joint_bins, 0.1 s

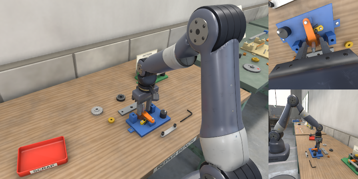R joints 10 34 93 0 53 -12, 481 -76 56, -1 0 -100, -3 100 0, 41. Torso joints 484. Base. Camera 14 365 641, 63 -51 -59, -60 -80 5

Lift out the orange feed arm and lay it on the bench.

128 129 128 128 126 128 95 128 128 128 128
